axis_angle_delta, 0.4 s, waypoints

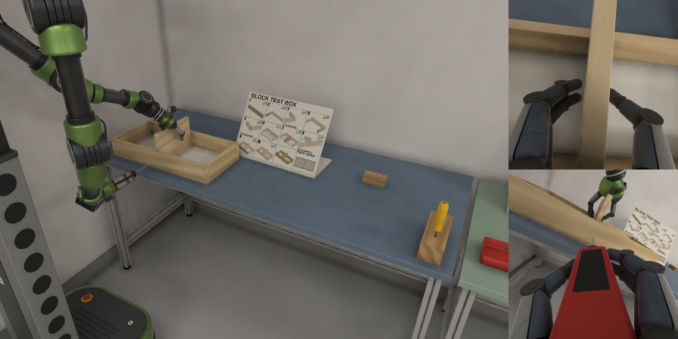R 379 -5 49, 100 -1 -4, 1 -85 53, 35, tips 0 -26 144, 12 26 146, -12 26 146. L 707 -1 94, 50 1 -87, 3 -100 0, 33, tips 0 25 145, 12 -24 147, -12 -25 147. Base. Camera -575 -1167 905, 74 44 -50, 50 -86 -1

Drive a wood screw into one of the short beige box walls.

right position: -1.9 0.1 0.0; rotation: 0.07 0.97 0.25 0.1; gripper: 2.0; thumb: 0.0 4.0 -2.1; index: 0.0 -3.3 -1.3; middle: 0.0 -3.4 -1.3
left position: -0.6 0.0 1.4; rotation: -0.20 -0.97 -0.13 0.3; gripper: 3.4; thumb: 0.0 0.1 0.0; index: 0.0 0.0 0.0; middle: 0.0 -0.1 0.0
base: 0.0 0.0 0.0
